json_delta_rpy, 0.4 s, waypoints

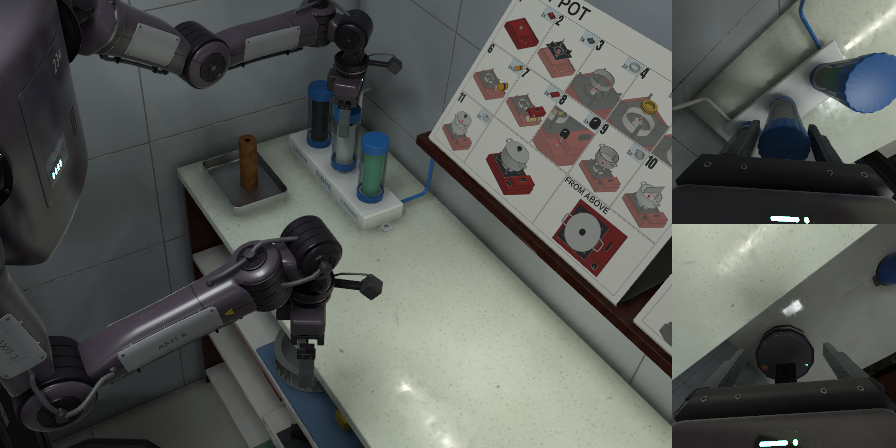R 443 -30 175, 0 0 -100, 0 -100 0, 110. L 516 581 162, 0 -1 -100, -21 -98 1, 68. Base. Camera 437 -746 1082, 4 74 -67, 100 -1 5

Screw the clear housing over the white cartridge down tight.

{"right": {"position": {"x": -0.2, "y": -0.1, "z": 0.0}, "rotation": {"roll": 0.1, "pitch": -0.1, "yaw": 0.0}}, "left": {"position": {"x": -0.7, "y": -0.6, "z": 0.7}, "rotation": {"roll": 0.3, "pitch": 0.4, "yaw": 50.8}}}
